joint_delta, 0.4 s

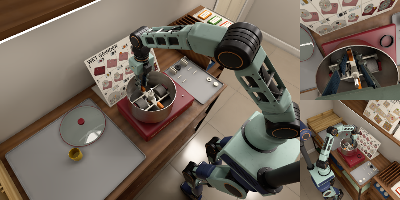R joints -33 42 -24 81 18 62 8, 575 170 197, -1 0 -100, -5 -100 0, 26. Torso joints 397. Base. Camera 158 552 926, 37 -40 -84, -69 -72 4

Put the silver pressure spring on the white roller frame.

R538456479461486587509503 B500500500
